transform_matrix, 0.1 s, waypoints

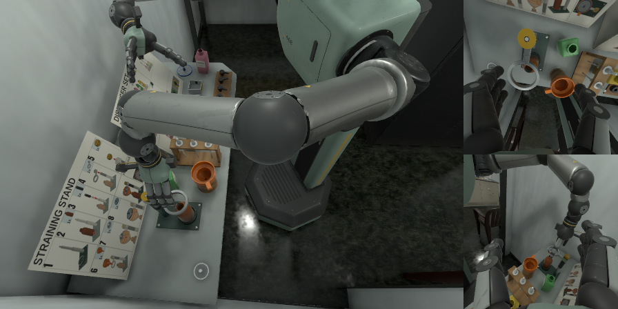R 509 -120 1296, -18 98 -11, 92 21 33, 126, tips 0 -75 145, 23 74 147, 0 74 147, -23 74 147. L 608 122 1102, 2 1 -100, -35 -94 -1, 118, tips 0 68 146, 23 -68 147, 0 -67 147, -23 -66 147. Base. Camera 500 471 1794, -13 -45 -88, -92 38 -6
right matrix: -0.349 0.920 -0.179 0.509 0.042 0.207 0.978 -0.120 0.936 0.333 -0.111 1.296; gripper: 0.126; thumb: 0.000 -0.075 0.145; index: 0.023 0.074 0.147; middle: 0.000 0.074 0.147; ring: -0.023 0.074 0.147
left matrix: 0.936 -0.350 0.019 0.608 -0.350 -0.937 0.009 0.122 0.014 -0.015 -1.000 1.102; gripper: 0.118; thumb: 0.000 0.068 0.146; index: 0.023 -0.068 0.147; middle: 0.000 -0.067 0.147; ring: -0.023 -0.066 0.147
base: 0.000 0.000 0.000

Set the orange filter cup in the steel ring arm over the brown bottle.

right matrix: -0.349 0.920 -0.179 0.510 0.043 0.206 0.978 -0.121 0.936 0.333 -0.111 1.296
left matrix: 0.889 -0.458 0.013 0.583 -0.458 -0.889 0.006 0.118 0.009 -0.011 -1.000 1.099; gripper: 0.113; thumb: 0.000 0.069 0.145; index: 0.023 -0.065 0.147; middle: 0.000 -0.065 0.147; ring: -0.023 -0.065 0.147
base: 0.000 0.000 0.001
